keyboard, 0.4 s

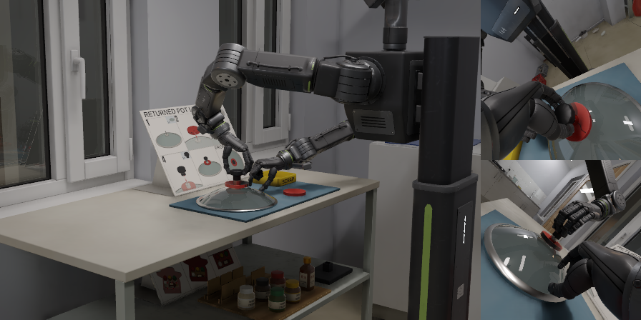R 51 451 2048, -48 85 -22, -77 -53 -35, 18, tips 13 18 104, 13 61 106, 5 36 63, -8 34 56, -18 33 50. L -10 389 1971, -1 100 -1, -98 0 21, 36, tips 13 -16 104, 18 -64 105, 3 -65 105, -10 -59 102, -23 -61 92. Base. Camera 494, 0 18 98, 100 0 0

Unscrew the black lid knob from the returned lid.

R> z5 L> d1 q46 x16 thumb 0 -6 -1 index 0 3 -1 middle 0 1 -1
